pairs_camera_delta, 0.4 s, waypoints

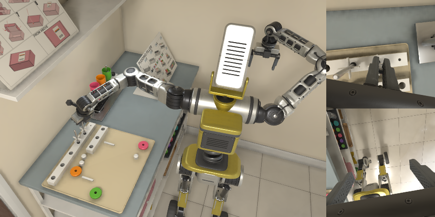R 515 -224 1440, -2 72 70, 97 17 -15, 110. L -452 79 1513, -32 50 81, 60 -55 58, 9. Base. Camera 1250, 2 -72 -70

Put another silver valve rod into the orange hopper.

R: position x=+0 y=+0 z=+0 | L: position x=+4 y=-70 z=-56 rotation rx=-0.1 ry=-0.4 rz=-0.3 grip=-9 | base forward=+0 left=+0 turn_left=+0.0
